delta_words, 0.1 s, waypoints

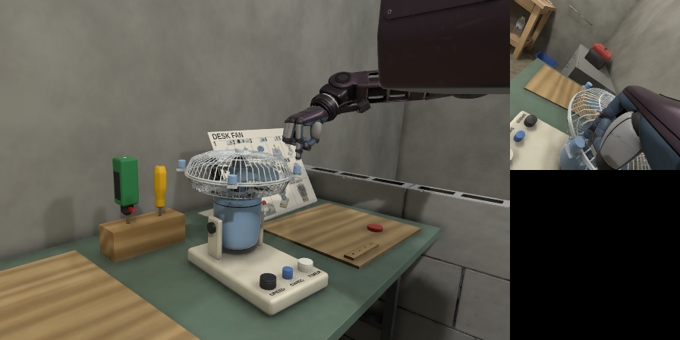R 96 108 721, -19 96 -20, -81 -27 -52, 0, tips 17 37 67, 15 39 104, 5 36 62, -9 34 56, -18 33 50. Base. Camera 363, 1 20 98, 100 -4 0

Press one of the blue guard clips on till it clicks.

R right 1 down 4 tipnear 2 cw 4 tipleft 2t500500500i500502501m500500501r500500500l500500500 B500500500
